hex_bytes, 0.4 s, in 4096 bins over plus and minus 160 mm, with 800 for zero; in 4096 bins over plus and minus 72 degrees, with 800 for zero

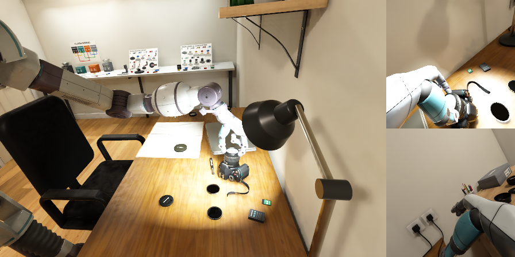R -95 431 -129, 83 35 43, 51 -17 -84, 119, tips 21 -14 152, 30 130 154, 6 130 155. L 120 486 687, -12 99 -5, -94 -9 34, 29, tips 21 -23 153, 22 -91 155, 9 -55 82. Base. Camera 1348, -4 47 88, 100 9 0

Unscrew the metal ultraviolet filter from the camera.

8008008008008008000008008008008008008008008008007F38077FC8027FD3D1DB27FD8127FF7FC7F48008007F07DE800800800
